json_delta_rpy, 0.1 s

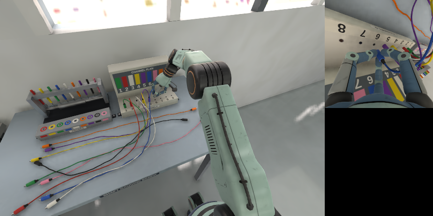R 635 -44 91, 10 48 -87, 14 86 49, 10, tips 0 -13 144, 12 6 145, -12 6 145. Base. Camera 48 177 631, 62 -29 -73, -42 -91 0

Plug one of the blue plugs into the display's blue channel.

{"arm": {"position": {"x": 0.5, "y": 0.4, "z": -3.4}, "grip": 0.00}}
